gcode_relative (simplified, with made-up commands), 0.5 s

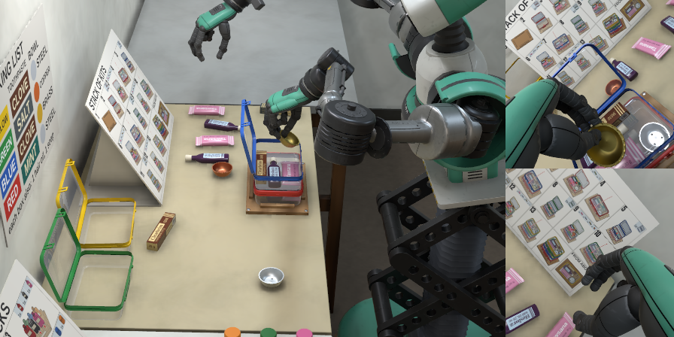R 595 -345 202, 8 3 -100, 94 33 8, 34, tips 15 23 124, 24 72 125, 7 72 125, -10 40 66, -21 39 59. L 416 -24 156, 5 -3 -100, -98 21 -6, 0, tips 15 -41 124, 23 -53 125, 6 -51 125, -10 -41 57, -22 -41 52. Base. Camera 488 1582 1075, 0 -84 -54, -100 0 1

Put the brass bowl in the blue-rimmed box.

T2 G91 G1 X-0.4 Y-42.4 Z-18.3 A0.2 B-0.7 C9.6 S0.0
T2 M100 (ring) 0.4 -1.7 -0.8
